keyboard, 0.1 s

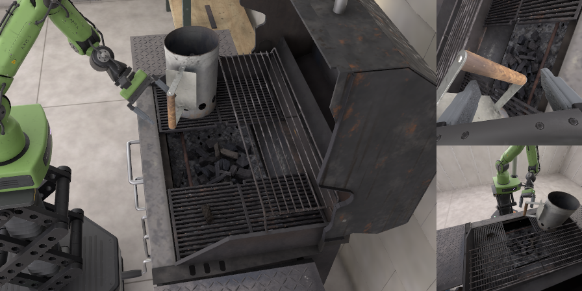R -143 923 1044, 76 59 -26, -60 51 -62, 94. Camera 1888, 2 72 69, 100 -3 0

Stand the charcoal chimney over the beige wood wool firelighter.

> a10 r16 s6 i1 j2
